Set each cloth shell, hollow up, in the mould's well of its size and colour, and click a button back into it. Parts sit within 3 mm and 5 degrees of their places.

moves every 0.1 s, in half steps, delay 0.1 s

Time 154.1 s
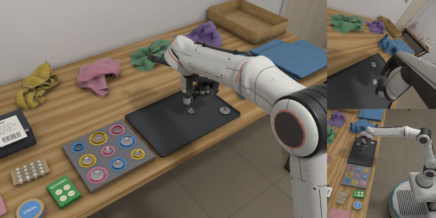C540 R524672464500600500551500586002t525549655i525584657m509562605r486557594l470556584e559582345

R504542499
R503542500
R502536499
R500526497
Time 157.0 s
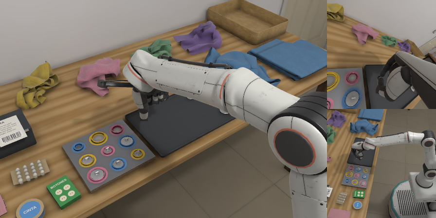C540 R478669441501600500499500600000t525552654i526580657m509563591r485560582l469559574e554580335

R402498449498472504500
R403500451500472503500
R402502449500472503500
R405504450500472503500
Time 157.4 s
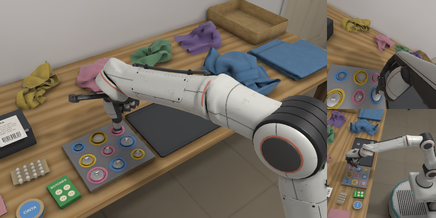C540 R457669429501600500478500598000t525552654i526580657m509563591r485560582l469559574e548582335

R405504453500470503500
R411510455500470503500
R430512464500472503500
R453512475498476504500
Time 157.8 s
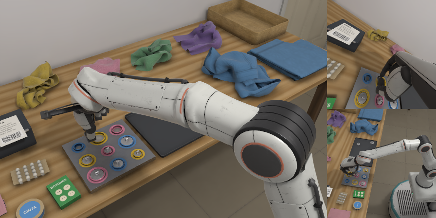C540 R438671420501600501457500590000t525552654i526580657m509563591r485560582l469559574e541585335

R472512485498482504500
R488510494500490503500
R497506500500496503500
R501500502
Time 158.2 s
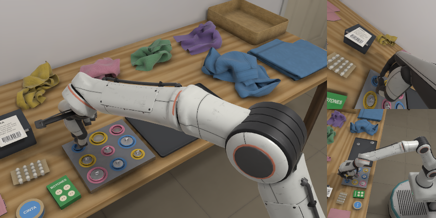C540 R434674417500600500449500586000t525552654i526580657m509563591r485560582l469559574e540586336

hold
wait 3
R503498500
hold
hold
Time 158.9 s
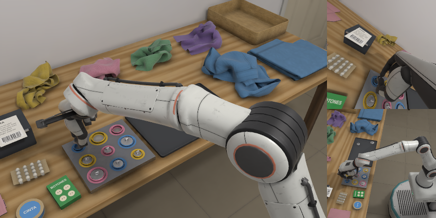C540 R434674418500600500449500586000t525552654i526580657m509563591r485560582l469559574e540586336

hold
R503508498
R503520498
R503524498
R502522499
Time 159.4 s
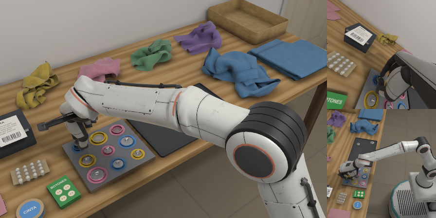C540 R434677417500600500449500586000t525552654i526580657m509563591r485560582l469559574e539586336

R502514499
R502510499
hold
hold
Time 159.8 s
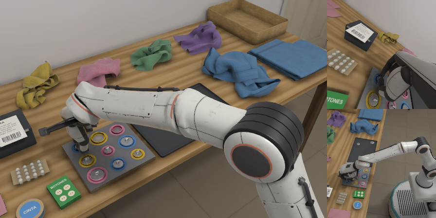C540 R434680417500600500449500586000t525554654i526577655m509563591r485560582l469559574e539586336

Ri500498500
hold
Rt500502499
Rt500503499i501497499
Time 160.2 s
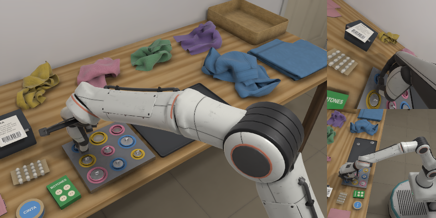C540 R434680417500600500449500586000t525554654i526577656m509563591r485560582l469559574e539586336

Rt500501499i500498499
R503500500t501500500i499500500
Rt500499500i500501500
R502496499t500498500i500502500
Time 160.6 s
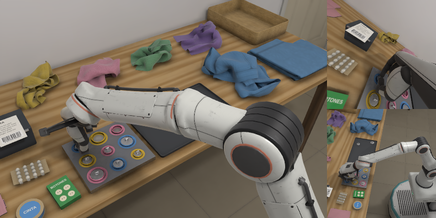C540 R434680417500600500449500586000t525553654i526577656m509563591r485560582l469559574e539586336

R502490499t500497500i500503500
R502480499t500497500i499503500
R500474503i499505500m500499505r500498503l501498503
R494478509r501496505l501498505
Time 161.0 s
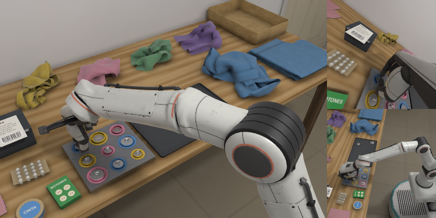C540 R434677418500600500449500586001t525550654i526581656m509562593r486559583l469558575e539586336

R492490513t500500501m500497507r500498508l500499505
R494500512m500497506r500500506l500500504
R496506508m500499505r500501505
R500514503m500500503r500500503l501500502
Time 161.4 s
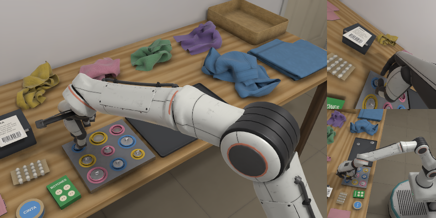C540 R432676420500600500449500586001t525550655i525584656m509559601r486557591l469557581e537587338

R500520500m499501502r500500503l501500502
R502522499m499501502
R502532496t500500501m500501502l500499502
R502540496m500501502
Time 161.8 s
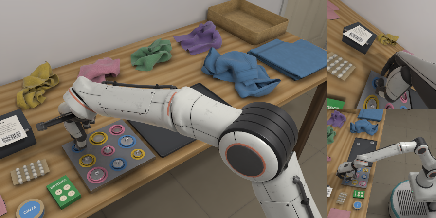C540 R432678420499600500449500586000t524551652i525584656m509560603r486557594l470556583e537588338

R502546496m500501502
R503554498m500502502
R503558498t501497507
Rt502496509
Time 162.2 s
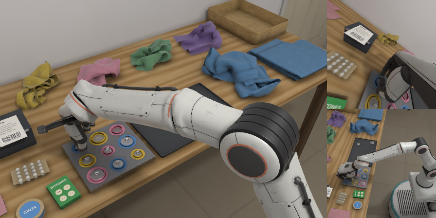C540 R432679419498600500449499586000t523552648i525584656m509562605r486557594l469556584e537588338

Rt502495511
Rt503494512
Rt503493513
R501544502t504492513
R500522503t504491513
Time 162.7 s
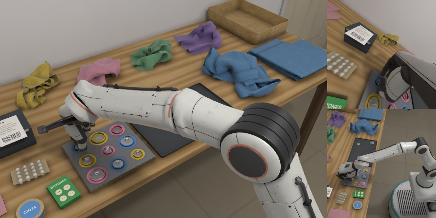C540 R432679419498600500449499586000t523553650i525584656m509562605r486557594l469556584e537588338

R498500504t504491511
R495476503t504491509
R501462504502504499500
R514458510503510500500t501498500
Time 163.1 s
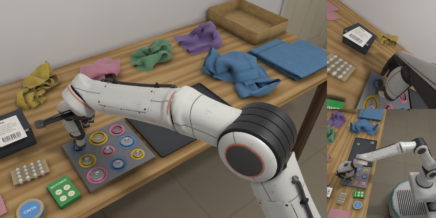C540 R431675420500600499450501586007t527544662i525584656m509562605r486557594l469556584e537588338

R536466523501516502500t498504494
R565478542500524500500t497506493
R583486554500528500500
R591490558500530500500t499502498
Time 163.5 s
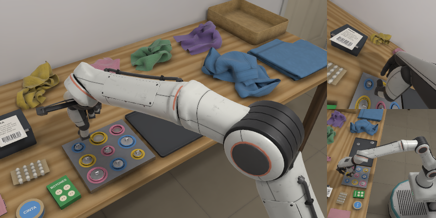C540 R441669427499600500463500593003t525548656i525584656m509562605r486557594l469556584e542585338

R591494558500530497500
R589496559500530497500
R589498559502530499500
R589498559502530499500
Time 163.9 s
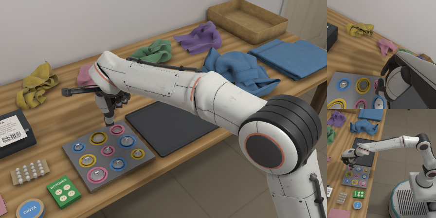C540 R460668440499600500484500599002t524550655i525584656m509562605r486557594l469556584e547584339

R588496558500528497500
R588498558500530497500
R589500559500530497500
R589500559502530499500
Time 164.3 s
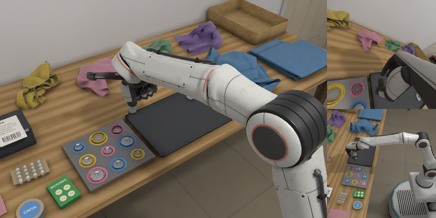C540 R479668453499600500506500600002t524550655i525584656m509562605r486557594l469556584e550584343

R588500558500530500500
R588500558500530497500
R587500560500530497500
R585502557502528499500
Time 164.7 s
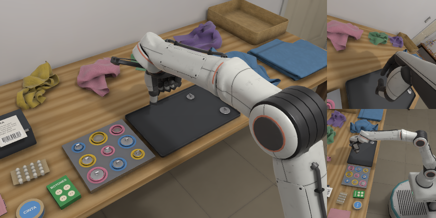C540 R498668466499600499528501596002t524550655i525584656m509562605r486557594l469556584e552586349

R588504558502530499500
R587504556500530497500
R579508552500530497500
R562510542502528499500
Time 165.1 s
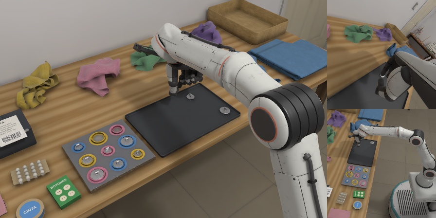C540 R516669479499600499549501587002t524550655i525584656m509562605r486557594l469556584e553591358

R547510531502526499500
R528510519502518499500
R516508508500510497500
hold
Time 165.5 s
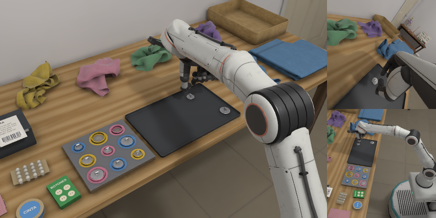C540 R525672485499600500563501578002t524550655i525584656m509562605r486557594l469556584e553595363

R500498497502502499500
hold
R499498498500500500500
hold
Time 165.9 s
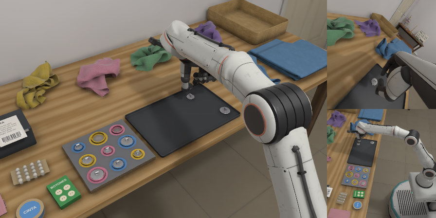C540 R526672485500600500564500577002t524550655i525584656m509562605r486557594l469556584e553595363

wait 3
R500498497
hold
hold
R500512497
R500528497
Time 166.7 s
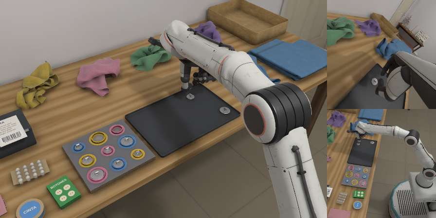C540 R525672485500600500564500577002t524550655i525584656m509562605r486557594l469556584e553595363

R500540500
R500540500
R502536499
R500524497
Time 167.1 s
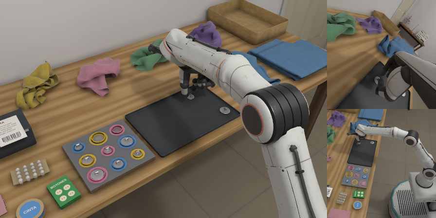C540 R525681485500600500564500577002t524550655i525584656m509562605r486557594l469556584e552596365

R500512497
hold
hold
hold
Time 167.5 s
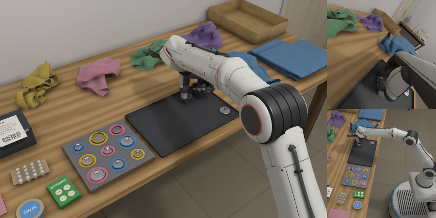C540 R525683485500600500564500577002t524550655i525584656m509562605r486557594l469556584e552597365

hold
Rt500504500i500495501
hold
Rt500504500i501495500
Rt500499499i501494499
Ri501494500
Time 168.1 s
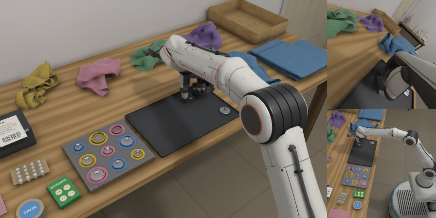C540 R525683485500600500564500577000t524553655i526579657m509562605r486557594l469556584e552596365

Rt500501499i500499499l501500500
Rt501505498i500499498m500500497r500500497l501500498
Rm500499495r500500496l501501496
R502494499t500504499i500498499m500500495r500500496
